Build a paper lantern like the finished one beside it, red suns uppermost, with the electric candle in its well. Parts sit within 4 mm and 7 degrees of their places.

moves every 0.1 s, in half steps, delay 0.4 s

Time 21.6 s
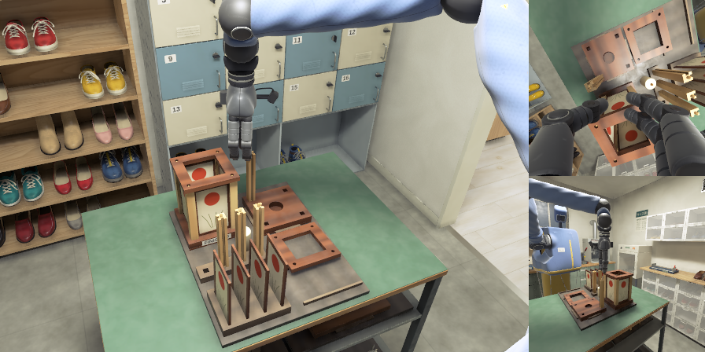C538 R488659479500600498495498400027t500474677i515524678m485523678e594553449

R473508392e461494484
R477524412500500500500e463512498
R487536448e471522506
R494538475
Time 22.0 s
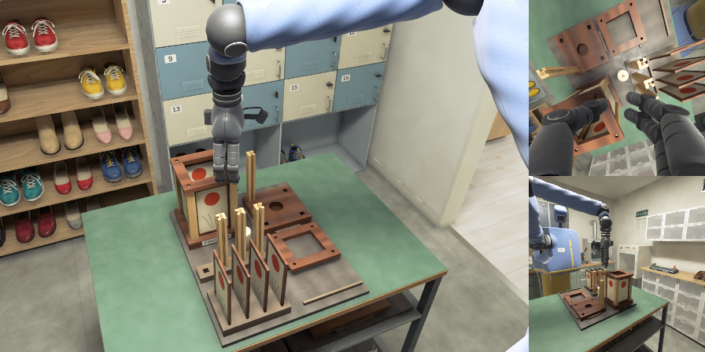C538 R481658454499600500495500400027t500474677i515524678m485523678e591547445

R499524493
hold
hold
hold
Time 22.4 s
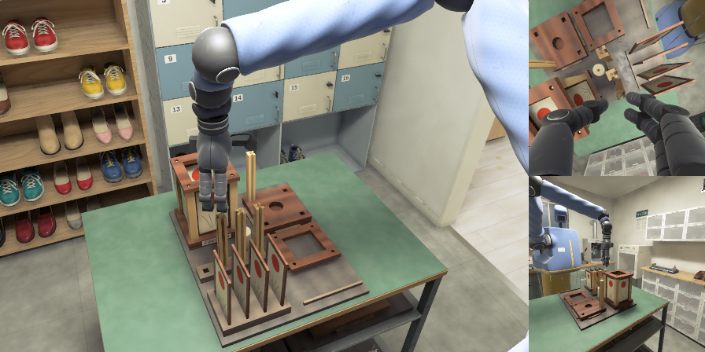C538 R477662435500600501494501400027t500474677i515524678m485523678e584546442

R501516498
R501536498t500505500i500495500m500496500
R501544498t500506500m500495500
R501538498t500506500i500494500m500495500
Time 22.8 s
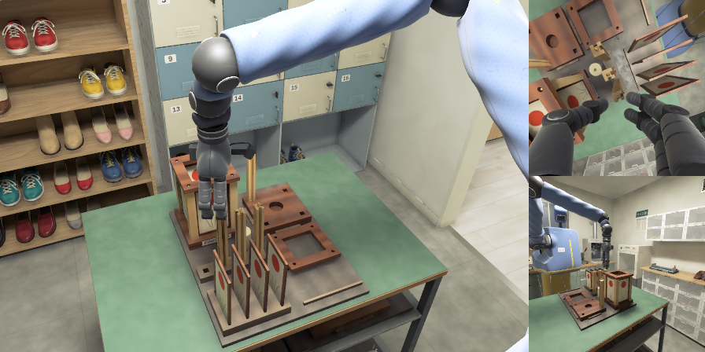C538 R477666435500600500495500400027t500474677i515524678m485523678e583548443

R499530497t500506500i500494500m500495500
R499520497t500506500i500494500m500495500
Rt500501500i500499500m500495500
Rm500495500
